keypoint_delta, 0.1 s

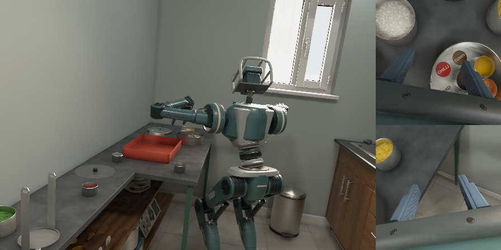R 335 387 2226, -36 64 68, 88 -1 47, 64. L -27 406 2063, -27 82 50, 88 0 48, 78. Base. Camera 545, 2 20 98, 100 -10 0

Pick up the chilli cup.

R500500500500499500500499500 L466505488485471530484470533 B500500500
